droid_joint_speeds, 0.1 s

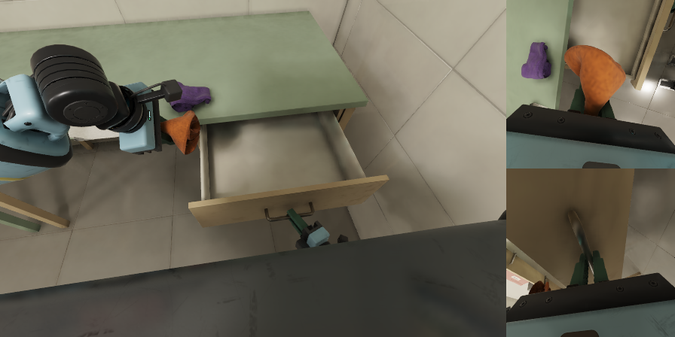R joints -3 18 -19 109 -148 -4 -111, 381 -153 676, 90 37 -22, -23 0 -97, 11. L joints 97 41 -66 120 62 -87 -21, 515 128 931, 40 -21 -89, -91 0 -41, 18. Torso joints 391. Base. Head -8 58. Camera 189 -9 1280, 52 -7 -85, -14 -99 0

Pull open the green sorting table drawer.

[-0.06, 0.01, -0.01, 0.03, 0.00, -0.04, -0.01, 1.00, 0.00, 0.00, 0.00, 0.00, 0.00, 0.00, 0.00, 0.92, 0.000, 0.000, 0.000, 0.00, 0.00, 0.00]
